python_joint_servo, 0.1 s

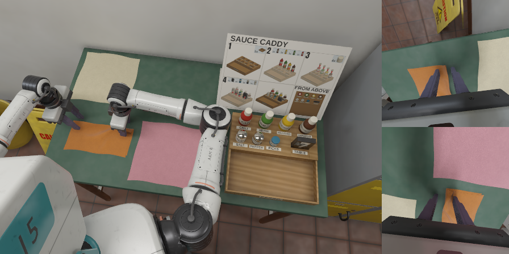R joints 75 37 -79 94 -101 85 -4, 501 -143 835, 6 12 -99, -86 51 1, 46. L joints 87 0 -98 38 -77 81 -84, 588 22 835, -6 -12 -99, 86 -51 1, 36. Torso joints 322. Base. Camera 13 -212 1838, 36 -15 -92, -36 -93 1
right.servo_j([1.306, 0.644, -1.384, 1.647, -1.764, 1.477, -0.061])
right.gripper.move(0.046)
left.servo_j([1.520, 0.001, -1.716, 0.669, -1.351, 1.418, -1.460])
left.gripper.move(0.036)
torso.move(0.322)
base.move(0.000, 0.000, 0.000)

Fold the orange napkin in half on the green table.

right.servo_j([1.304, 0.646, -1.387, 1.640, -1.773, 1.472, -0.069])
left.servo_j([1.518, 0.003, -1.717, 0.672, -1.352, 1.414, -1.460])
